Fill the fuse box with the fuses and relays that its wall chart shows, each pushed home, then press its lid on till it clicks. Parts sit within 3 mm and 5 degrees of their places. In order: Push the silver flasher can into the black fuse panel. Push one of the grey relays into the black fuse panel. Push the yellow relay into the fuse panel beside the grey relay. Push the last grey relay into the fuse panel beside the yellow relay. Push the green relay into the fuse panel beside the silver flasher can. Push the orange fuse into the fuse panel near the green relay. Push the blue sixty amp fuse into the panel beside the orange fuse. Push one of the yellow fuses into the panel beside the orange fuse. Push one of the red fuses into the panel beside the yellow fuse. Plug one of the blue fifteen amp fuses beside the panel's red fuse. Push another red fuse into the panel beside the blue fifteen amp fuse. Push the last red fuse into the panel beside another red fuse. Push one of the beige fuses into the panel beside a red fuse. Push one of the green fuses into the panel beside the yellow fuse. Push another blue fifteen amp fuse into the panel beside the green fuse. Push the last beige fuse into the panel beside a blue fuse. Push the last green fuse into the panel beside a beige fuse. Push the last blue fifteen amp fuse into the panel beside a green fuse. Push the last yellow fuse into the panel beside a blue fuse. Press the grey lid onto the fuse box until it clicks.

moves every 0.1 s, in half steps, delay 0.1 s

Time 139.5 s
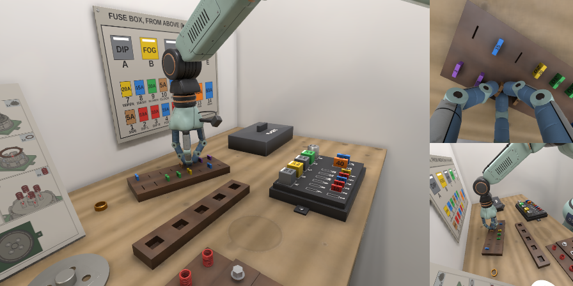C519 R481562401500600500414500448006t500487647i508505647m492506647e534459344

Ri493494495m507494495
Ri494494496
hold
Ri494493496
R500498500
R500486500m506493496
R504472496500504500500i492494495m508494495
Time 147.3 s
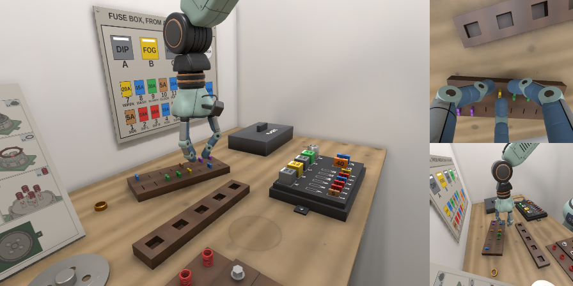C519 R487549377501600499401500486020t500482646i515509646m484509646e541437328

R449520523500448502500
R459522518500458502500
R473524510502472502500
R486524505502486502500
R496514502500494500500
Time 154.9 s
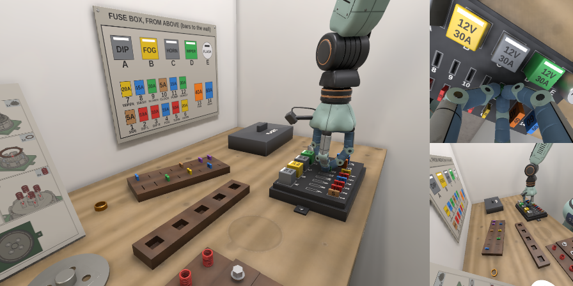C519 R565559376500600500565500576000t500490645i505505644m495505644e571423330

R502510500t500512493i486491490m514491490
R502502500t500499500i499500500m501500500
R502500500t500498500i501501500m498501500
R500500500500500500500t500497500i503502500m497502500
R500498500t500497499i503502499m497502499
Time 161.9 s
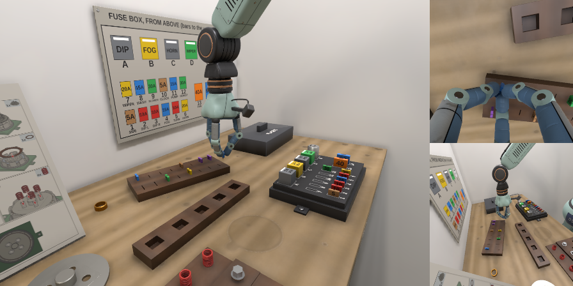C519 R505552390500600500400500491003t500489646i506506645m493505644e547438336

R555482481498566500500
R555482481500566500500
R553484481500566498500
R555486481498566498500
R553488483498566500500
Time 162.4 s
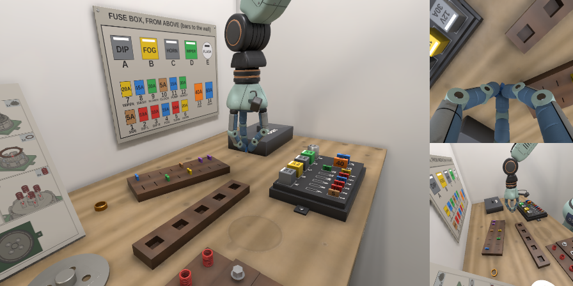C519 R522547385500600500417500556003t500489646i506506645m493505644e557428329

R555488483500566500500t500508496i493493496
R555490481500566498500
R555490481500566498500
R555492481498566500500
R555496481498566500500
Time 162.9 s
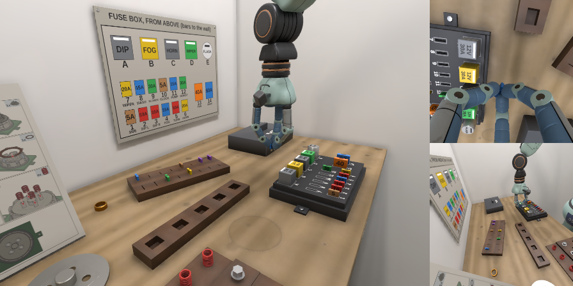C519 R536544380500600500466500594003t500489647i506505645m493505645e565422323

R555498481500566500500
R553500483500564498500
R555504481500566498500
R555508481500566500500
R553514481498564500500
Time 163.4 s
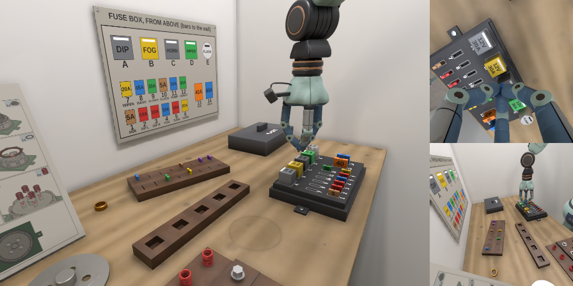C519 R550545375500600500521500598003t500489647i506505645m493505645e569419320

R551520483498560500500
R543532486500552498500
R533540490500538498500
R518538493500522500500
R508530496
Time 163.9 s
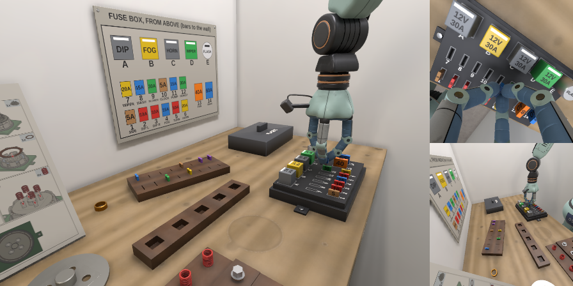C519 R561553371500600499563501578003t500489647i506505645m493505645e572419321

R502514500
R500504500500500498500
hold
hold
R500504500t500511494i490492493m509493494
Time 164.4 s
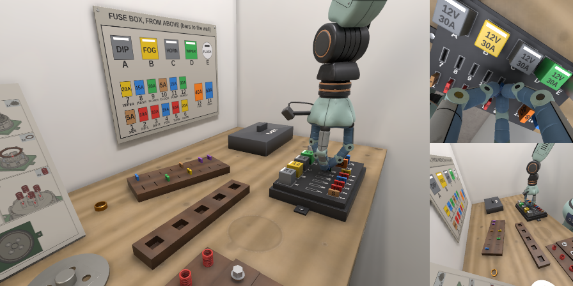C519 R562555371500600499564500576003t500489647i506505645m493505645e571420324

R498508500t500519489i481487484m518488486
R498510500t500525484i474483476m525484478
R500512500
R502514500t500525484i474483477m525484478
R502518500500502500500
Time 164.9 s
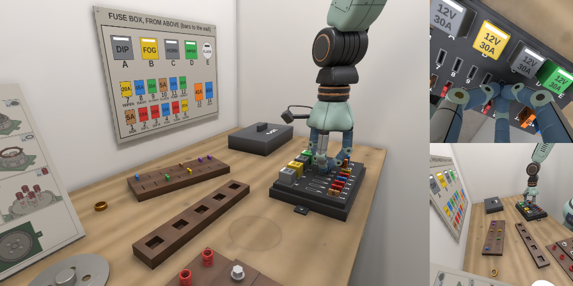C519 R562557371500600500564500577000t500490646i505505644m494505644e571421326

R500522500
R500526500500500500500
hold
R502520502
Rt500523485
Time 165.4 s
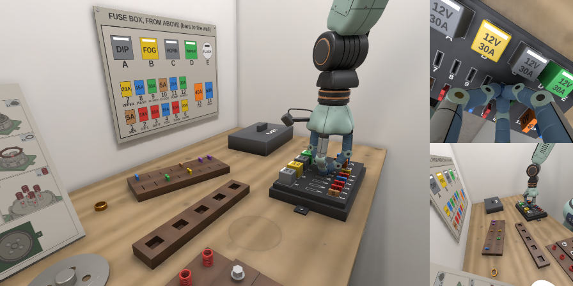C519 R562559371500600500565500576000t500491645i504506644m495506644e570422327

hold
R502518500t500518489i480486484m519487485
R502510500t500506497i493495496m507495496
R502502500t500499500i501500500m499500500
R502500500t500497500i502502500m498502500
R500500500t500496500i504502500m496502500
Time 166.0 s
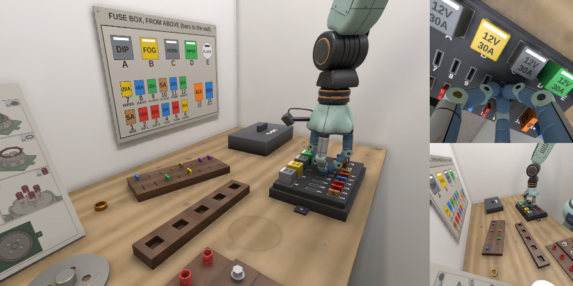C519 R562559371500600500565500576004t500488646i506506645m493506644e570422327

R500498500t500494500i507503501m495502501
R500494500t500494501i508502502m494502502
R500482500t500497501i507502502m495501502
R496470502500496500500i504501501m496501502
R482462505500482500500
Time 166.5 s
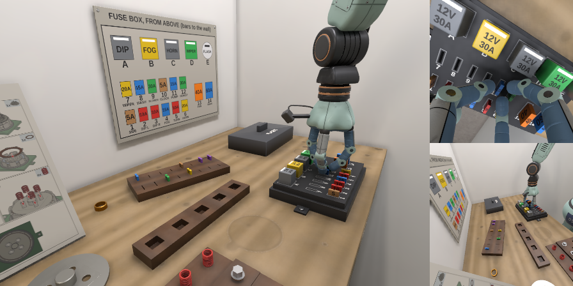C519 R562556371500600500565500576019t500482646i515509646m486509646e571421326

R465460512500468500500i501500500
R447466517500452500500m499500500
R435476520500440500500
R431486520500436500500
R431490520500434500500
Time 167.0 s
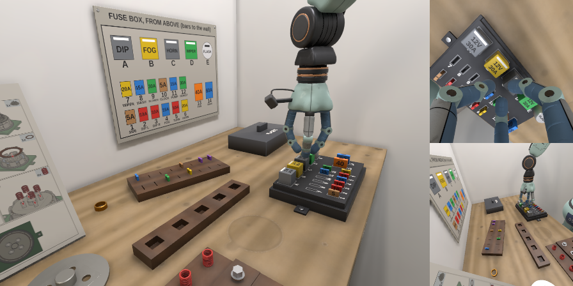C519 R549548375500600500529500596020t500482646i516509646m485509647e569419321

R429492520498434502500
R429496522498434502500
R429498522500434502500
R429500522500434500500
R431500520500436500500
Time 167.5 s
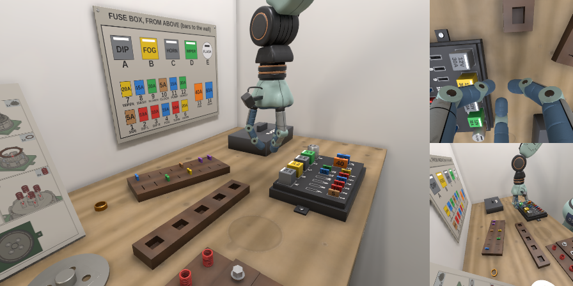C519 R528546381501600499461501592021t500482646i516509646m484509647e560425326

R431502520500436502500
R429504520500434502500
R431504520500434502500
R429506522502434502500
R431508522502434502500
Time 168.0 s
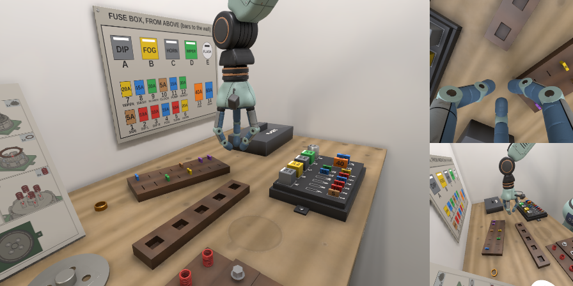C519 R509547387500600499415501553021t500482646i516509646m484509647e551433332

R431508520500434500500
R429508520500434500500
R429510520500434502500
R431512520500434502500
R433514520502436502500
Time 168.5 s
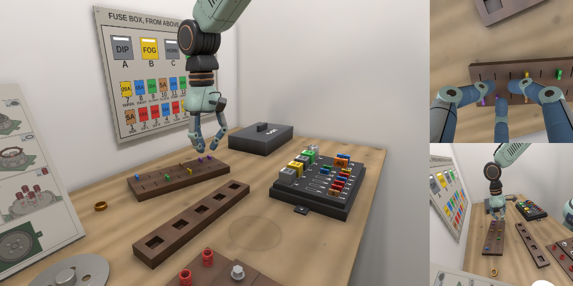C519 R492549392500600499400500499021t500482646i516509646m484509647e543442336

R435516520502438502500
R443518517500446500500
R455520513500458500500
R469520508502472502500
R484518505502484502500
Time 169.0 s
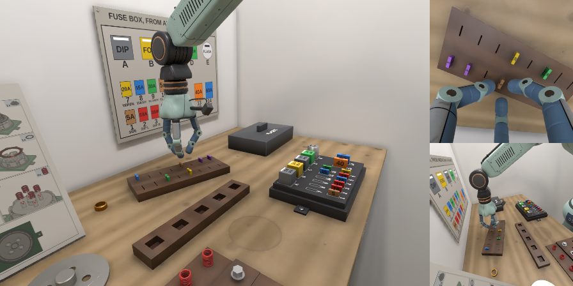C519 R476554396501600499412500452021t500482646i516509646m484509647e533456341

R494512502
R498506502500498500500
hold
R500500500
hold
R500508500
